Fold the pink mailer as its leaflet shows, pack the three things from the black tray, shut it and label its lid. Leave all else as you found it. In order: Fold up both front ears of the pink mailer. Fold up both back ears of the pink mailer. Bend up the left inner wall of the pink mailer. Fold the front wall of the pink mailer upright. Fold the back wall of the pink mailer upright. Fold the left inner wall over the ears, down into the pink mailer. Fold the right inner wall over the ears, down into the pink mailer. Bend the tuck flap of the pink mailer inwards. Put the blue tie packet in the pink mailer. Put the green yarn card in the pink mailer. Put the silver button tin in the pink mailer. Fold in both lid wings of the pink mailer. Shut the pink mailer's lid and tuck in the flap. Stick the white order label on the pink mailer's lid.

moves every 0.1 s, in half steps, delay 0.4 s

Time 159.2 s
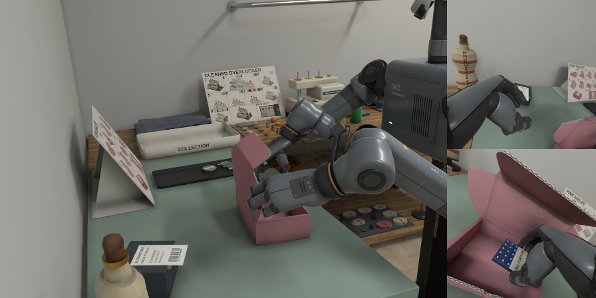C519 R527621504501600492400500490051t517512624i527580625m506579625r487542557e571609595 L516592430471564572594505533030t517476624i526430625m506430625r487460566e632607418

R500558502
R500532502
hold
hold
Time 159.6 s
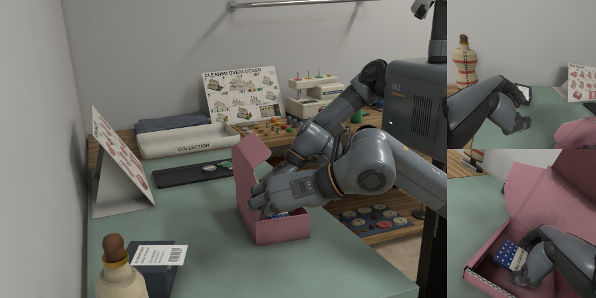C519 R529636491502600492402501482051t517512624i527580625m506579625r487542557e571611585 L516592430471564572594505533030t517476624i526430625m506430625r487460566e632607418

hold
hold
R498502500t500512499i500494499m500494499r500501500
R496502499t500505500i500498500m500497500
